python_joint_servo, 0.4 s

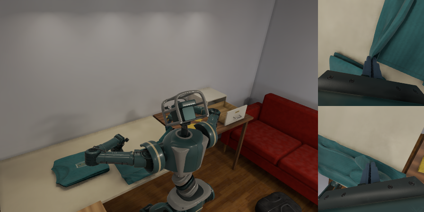R joints 86 61 -81 104 -82 78 14, 474 -234 938, 12 31 -94, 50 -84 -21, 3. L joints 93 61 -108 118 -116 65 -25, 463 253 845, 36 0 -93, -93 -1 -36, 3. Torso joints 338. Base. Camera -744 755 1944, 72 -52 -46, -57 -82 5
right.servo_j([1.501, 1.061, -1.415, 1.824, -1.435, 1.361, 0.245])
right.gripper.move(0.003)
left.servo_j([1.621, 1.057, -1.886, 2.063, -2.019, 1.140, -0.435])
left.gripper.move(0.003)
torso.move(0.338)
base.move(0.000, 0.000, 0.000)

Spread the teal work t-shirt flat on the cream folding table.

right.servo_j([1.485, 0.914, -1.399, 1.556, -1.492, 1.303, 0.099])
right.gripper.move(0.000)
left.servo_j([1.628, 0.953, -1.856, 1.868, -1.812, 1.186, -0.587])
left.gripper.move(0.002)
